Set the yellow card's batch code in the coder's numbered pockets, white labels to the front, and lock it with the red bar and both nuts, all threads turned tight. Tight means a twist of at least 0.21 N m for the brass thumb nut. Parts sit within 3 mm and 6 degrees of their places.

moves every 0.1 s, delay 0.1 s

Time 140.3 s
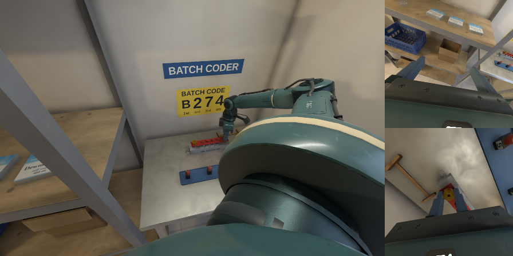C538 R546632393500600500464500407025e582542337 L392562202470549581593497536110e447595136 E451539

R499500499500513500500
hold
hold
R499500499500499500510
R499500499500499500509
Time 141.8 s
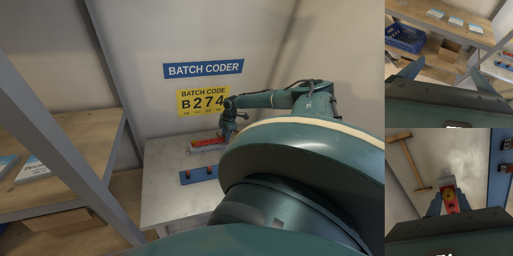C538 R546632393501600499541499409034e582543337 L392562202470549581593497536110e447595136 E451539

R500500500500446500500
R500500500500445500500
R500500500500445500500
R500500500499446500500
R500500500499446500500
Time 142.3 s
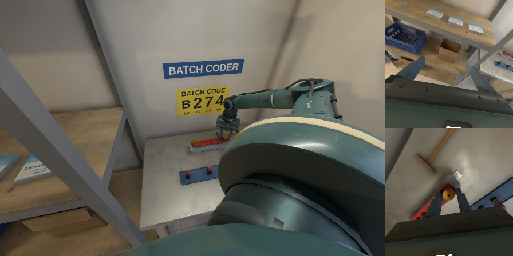C538 R546632393501600500597499474034e582542337 L392562202470549581593497536110e447595136 E451539

R500500501500446501500
R500500500500445501500
R500500500500445500500
R500500500500446500500
R500500500500446500500
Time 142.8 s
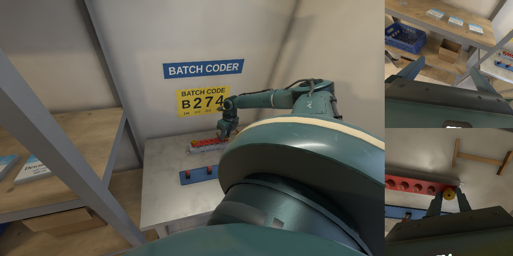C538 R546632393501600500569499573034e582543337 L392562202470549581593497536110e447595136 E451539

R500500500500445500500
R500500500500445500500
R500500500500446500500
R500500500500446500500
R500500500499446501500
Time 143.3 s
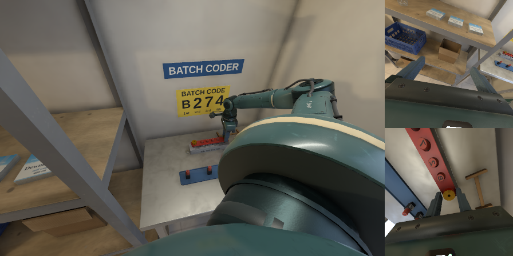C538 R546632393501600500478500598034e582542337 L392562202470549581593497536110e447595136 E451539

R500500500499445501500
R499500500500445500500
R500500500501446500500
R500500500500446500500
R500500500500445500500
